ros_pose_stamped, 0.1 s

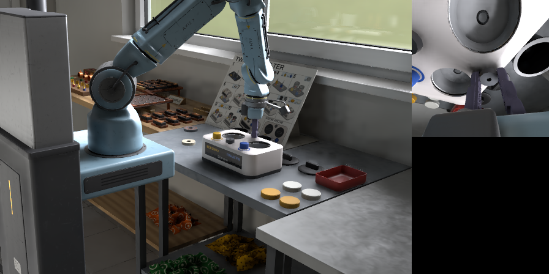R 499 -90 97, 0 0 -100, 75 66 0, 24. Base. Camera -598 -1191 556, 61 74 -29, 78 -63 2
pose: {position: {x: 0.4987, y: -0.0895, z: 0.0973}, orientation: {x: -0.415, y: -0.910, z: -0.002, w: 0.000}}
gripper: {position: 0.0239}
base: {forward: 0.0000, left: 0.0000, turn_left: 0.000}

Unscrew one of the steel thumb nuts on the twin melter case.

pose: {position: {x: 0.5018, y: -0.0936, z: 0.0983}, orientation: {x: -0.182, y: -0.983, z: -0.002, w: 0.001}}
gripper: {position: 0.0163}
